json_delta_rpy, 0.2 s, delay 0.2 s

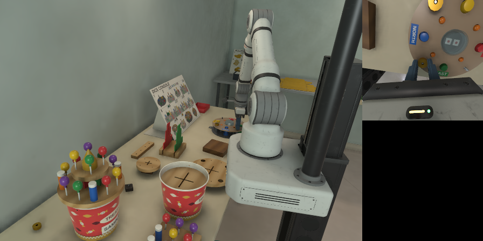R 123 -473 68, 0 0 -100, 6 -100 0, 22. Base. Camera 196 877 642, 17 -91 -39, -98 -20 4

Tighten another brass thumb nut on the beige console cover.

{"arm": {"position": {"x": 0.1, "y": 0.0, "z": 0.0}, "rotation": {"roll": -0.3, "pitch": 0.4, "yaw": -23.8}, "grip": 0.00}}
